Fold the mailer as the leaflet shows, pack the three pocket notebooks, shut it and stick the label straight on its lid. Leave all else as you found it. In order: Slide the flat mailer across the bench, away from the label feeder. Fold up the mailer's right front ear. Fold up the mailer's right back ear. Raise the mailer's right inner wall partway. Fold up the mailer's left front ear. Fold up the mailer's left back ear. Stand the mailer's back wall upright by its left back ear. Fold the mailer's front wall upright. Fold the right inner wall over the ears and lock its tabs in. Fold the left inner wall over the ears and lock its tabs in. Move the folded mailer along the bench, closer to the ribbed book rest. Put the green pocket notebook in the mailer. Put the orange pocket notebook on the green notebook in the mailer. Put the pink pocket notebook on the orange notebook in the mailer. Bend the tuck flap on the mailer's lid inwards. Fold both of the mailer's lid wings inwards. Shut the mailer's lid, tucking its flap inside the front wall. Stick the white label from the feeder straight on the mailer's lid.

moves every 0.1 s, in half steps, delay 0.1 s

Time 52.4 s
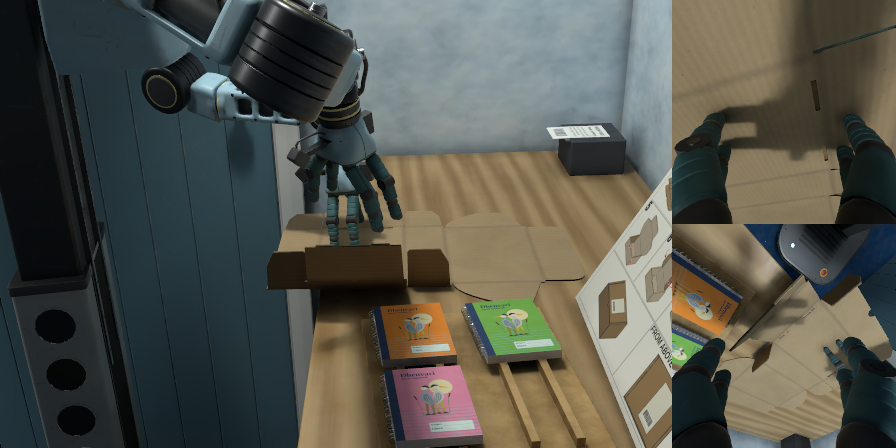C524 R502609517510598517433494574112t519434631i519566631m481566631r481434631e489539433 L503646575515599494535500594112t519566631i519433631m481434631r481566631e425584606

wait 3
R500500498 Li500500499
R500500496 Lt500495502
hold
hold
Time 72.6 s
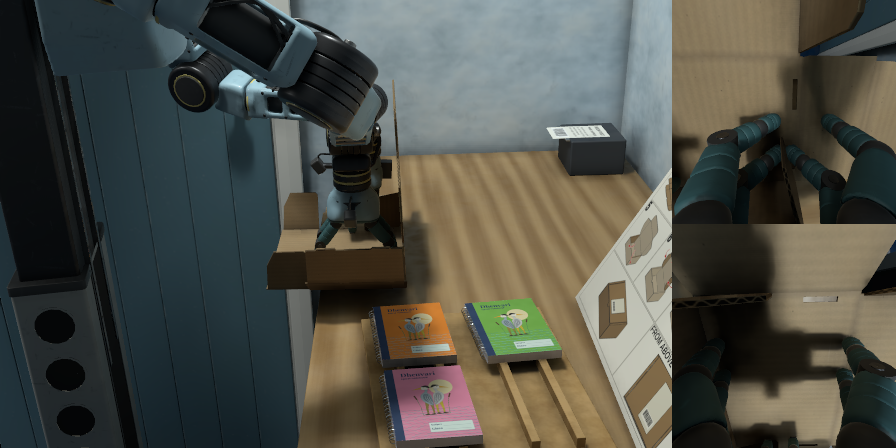C524 R502647545500600501400500507112t518435630i519565631m481565631r481434631e497556478 L506646581496600507506493600039t519544631i519489631m481495630r481508631e438583604

R498456500500500498500t500513500i500487500m500487500r500513500
R486436507502500494500t500512500i500488500m500489500r500512500
R459450519501502486500t500513494i500488497m500489497r500512496
R434482531502502476500t500513488i500488490m500488491r500512490
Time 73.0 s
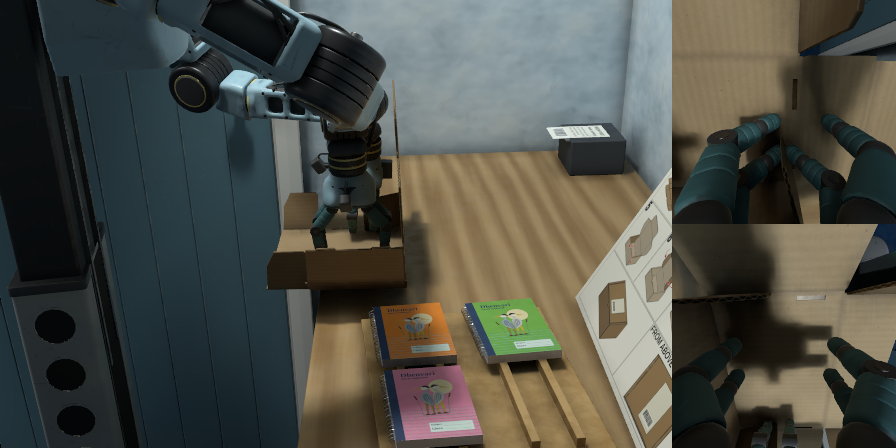C524 R500639545503600501400503507080t518453631i519549631m481549631r481451631e499554476 L506646581495600507506493600039t519544631i519489631m481495630r481508631e438583604

R416508540504502470500t500516483i500485485m500485486r500517484e483522543
R411518542506502468500t500513486i500485484m500485484r500515484
R409522540506502468500t500506494i500488488m500488487r500511488 Li500499500
R411522540506502468500t500503496i500495494m500495493r500504494
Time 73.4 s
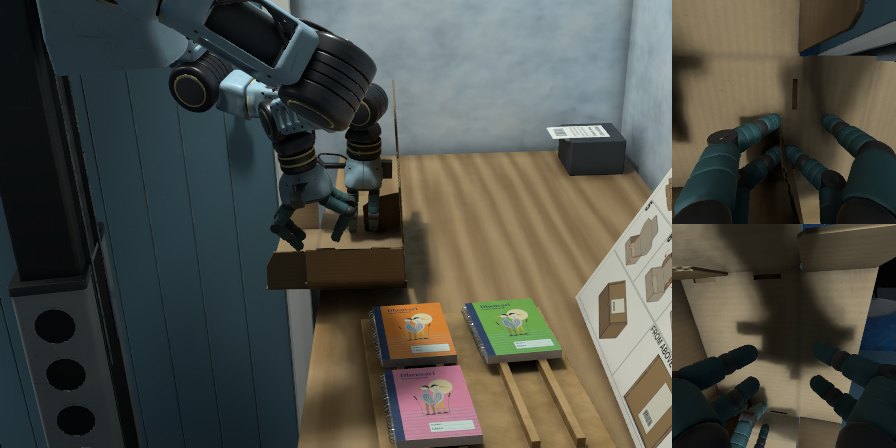C524 R486640552521598503403521509043t519471613i519531616m481531617r481470615e496556482 L506646581495600507506493600039t519544631i519489631m481495630r481508631e438583604

R416526538506500468500i500497496m500497496r500502497
R428532535506500470500t500507497i500490496m500490496r500510496
R451542523504500476500t500501500i500499499m500499499r500501500
R477548514503502484500t500499500r500499500e450532525
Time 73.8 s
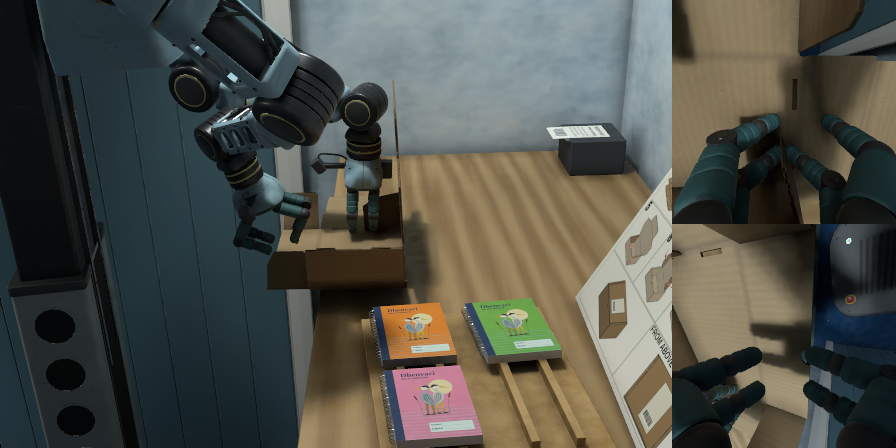C524 R472645559540591506409540510031t519476610i519523610m481524611r481477610e487564493 L506646581496600507507493600039t519544631i519489631m481495630r481508631e438583604

R496548504501502490500e456532507
R502542500499500492500e466526500
R504528498
R506512500
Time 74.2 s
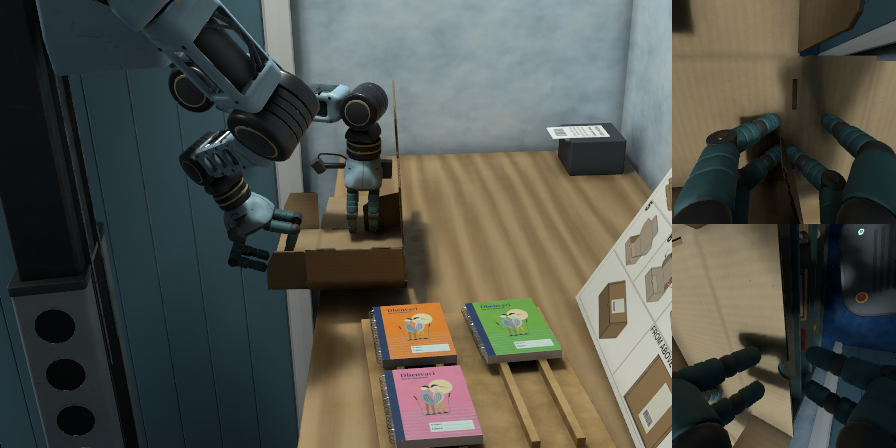C524 R470653559547588506412547511036t519474611i519526611m481526611r481474611e478571497 L506646581496600507507493600039t519544631i519489631m481495630r481508631e438583604

R522504499
R538498497
R546488497
R542476499500500502500
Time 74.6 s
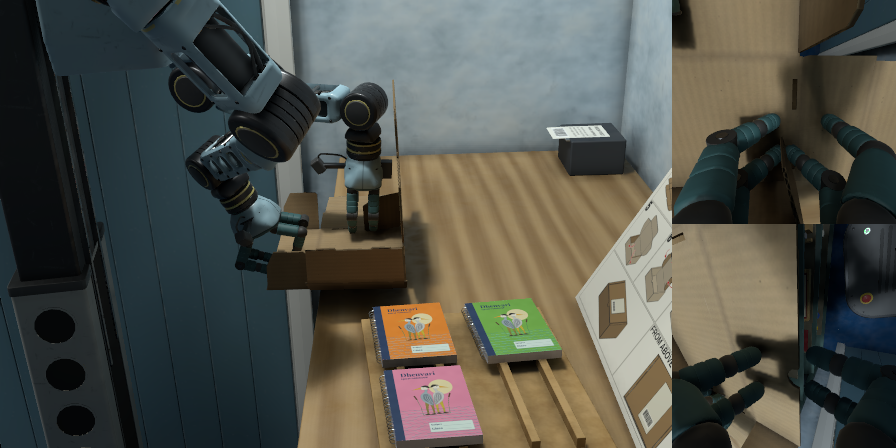C524 R474653559547588506412547511036t519474611i519526611m481526611r481474611e479570496 L506646581496600507507493600039t519544631i519489631m481495630r481508631e438583604

R534460500
R528448500500500502500
R530442500
R538444499m500498498 L498520502
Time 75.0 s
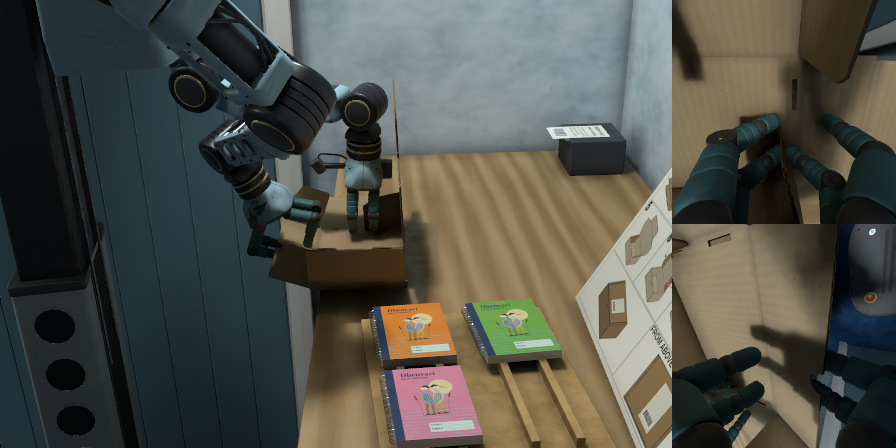C524 R479646559547588506412546510036t519474611i519527611m481529613r481474611e484567493 L506646581496600507507493600039t519544631i519489631m481495630r481508631e438583604

R546452499m500497497
R554460498
R556472498i500499499m500496496
R552482498
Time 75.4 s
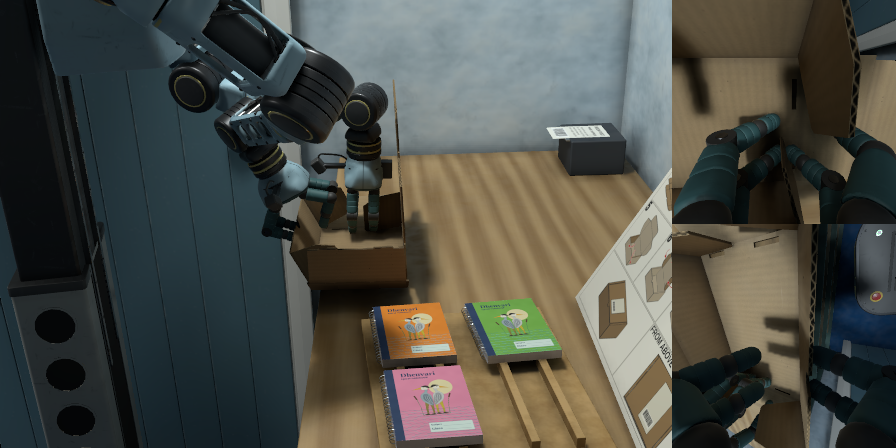C524 R487638558546588506412546510037t519474611i519527612m481529613r481474611e490563490 L506646581496600507506493600039t519544631i519488631m481495630r481508631e438583604

R536490500m500496495
Rm500496496
Ri500499499
hold
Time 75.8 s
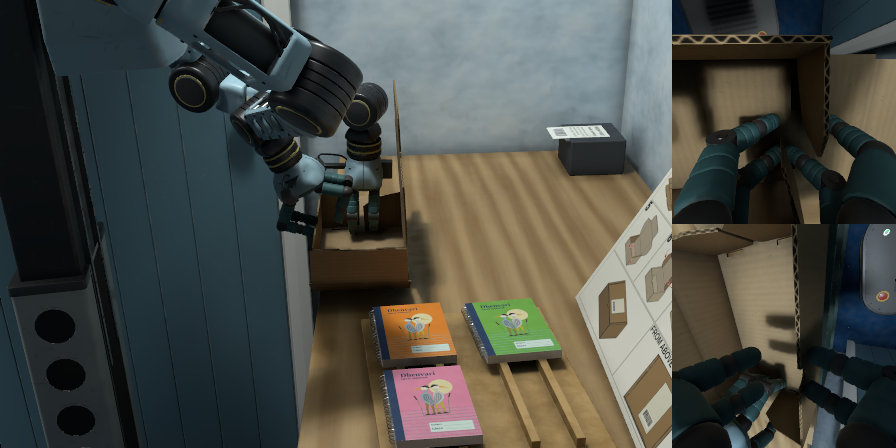C524 R492636558546588506412546510037t519474611i519527611m481526610r481474611e492560488 L506646581496600507506493600039t519544631i519488631m481495630r481508631e438583604

hold
Ri500499499 Lt500483500i500501500
Lt500480502i500502500
Lt500475498i500503500
Rm500498498 Lt500474494
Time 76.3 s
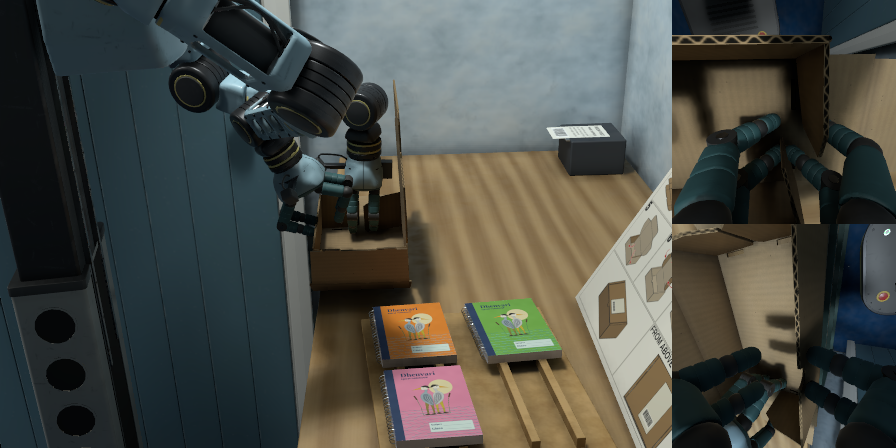C524 R492636558546588506412546510036t519474611i519526611m481526610r481474611e492560488 L506646581496600507506493600023t519528632i519489631m481495630r481508631e438583604

Lt500471488
Lt500473485i500499500
Lt500478487i500498500
Lt500480488i500499500
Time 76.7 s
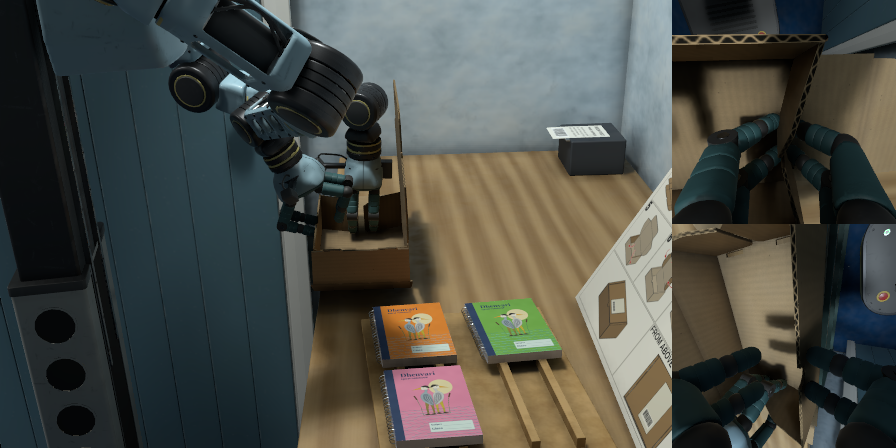C524 R492636558546588506412546510036t519474611i519526610m481526610r481474611e492560488 L506646582496600507507493600000t519503625i519488631m481495630r481508631e438583604

hold
Rm500499499
Ri500501500
hold
Ri500501501
R502498502
R488490503
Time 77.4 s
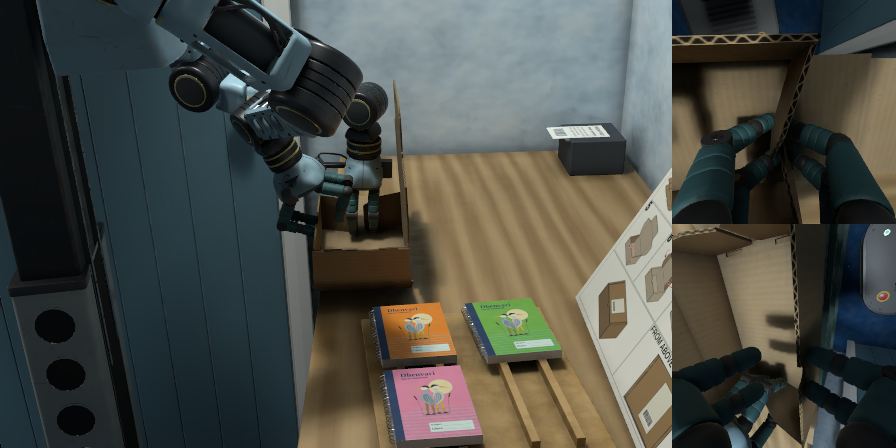C524 R492636558546588506412546510036t519474611i519526611m481526610r481474611e492560488 L506646582496600507507494600000t519499624i519484631m481495630r481508631e438583604

R476476502500502502500
R478444497502504502500m500499500e514484497
R489416487504508504500m500501501
R504422468510518505500
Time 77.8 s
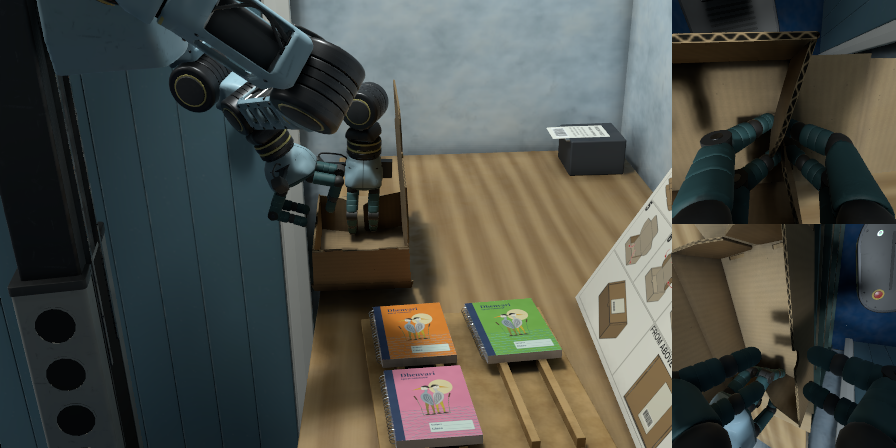C524 R489629558546589506412545512037t519474611i519527611m481525610r481474611e493559488 L506646582495600507507494600000t519498624i519484631m481495630r481508631e438583604

R513448451515530509500
R518472439519536509500
R518484435521540511500 L498520498502500502500
R517488433521540511500 L498518498502500496500
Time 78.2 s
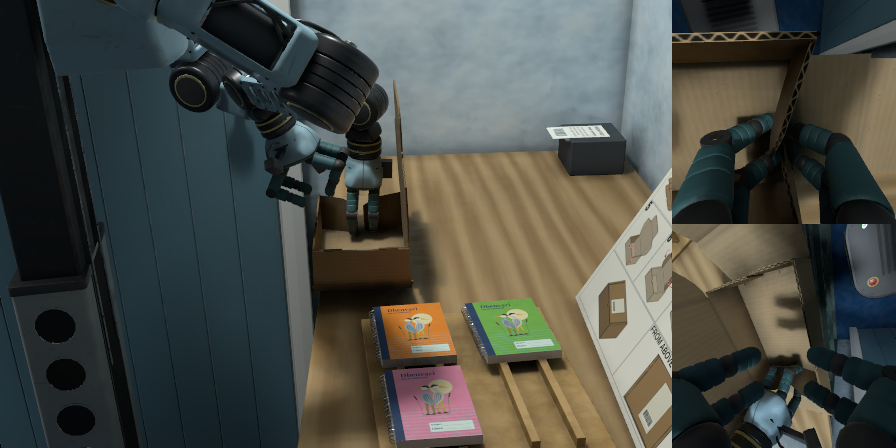C524 R490620549543590508413538532037t519474611i519527611m481526610r481474611e497556478 L506646582495600507507494600000t519498624i519484631m481495630r481508631e438583604

R517488433519540511500 L498516498501500488500
R518488435519540509500 L498516498501498482500e466504500
R516488435521540509500 L498514498501498482500
R516488435521538511500 L498514498501498486500
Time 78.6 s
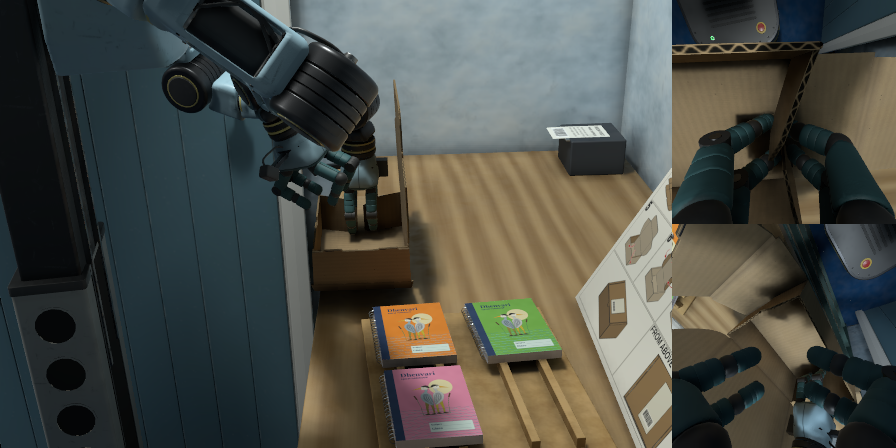C524 R493618537539592509422527557037t519474611i519527611m481526610r481474611e495556462 L506646582503600506507494600000t518498624i519484631m481495630r481509631e434583605

R517488433521538511500
R517488433521538511500
R516488435521540511500 L500516498502500498500
R516488435519540511500
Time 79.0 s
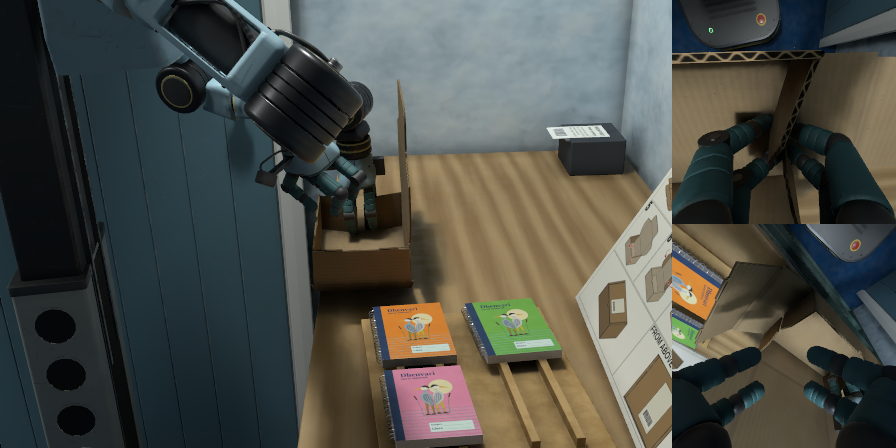C524 R496615524535593513440511579037t519474611i519527611m481526610r481474611e489552442 L506646582507600506506494600000t518498623i519483631m481495631r481509632e432583606

R516488435519538509500
R516490435521538509500
R514494435521538509500
R512502435521538511500
